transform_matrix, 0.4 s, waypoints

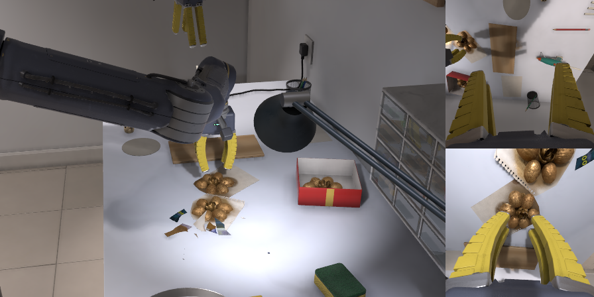R 632 6 58, 0 0 -100, -98 19 0, 38. L 665 280 306, 0 0 -100, 0 100 0, 110. Camera 141 -1226 805, 34 82 -47, 92 -38 0
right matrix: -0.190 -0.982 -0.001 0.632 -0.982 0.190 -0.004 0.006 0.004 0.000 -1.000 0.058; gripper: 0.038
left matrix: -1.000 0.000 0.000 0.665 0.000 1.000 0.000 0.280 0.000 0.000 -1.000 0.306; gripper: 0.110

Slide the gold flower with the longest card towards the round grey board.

right matrix: -0.199 -0.980 -0.001 0.633 -0.980 0.199 -0.004 0.008 0.004 0.000 -1.000 0.019; gripper: 0.037
left matrix: -1.000 -0.001 0.000 0.665 -0.001 1.000 0.000 0.280 0.000 0.000 -1.000 0.306
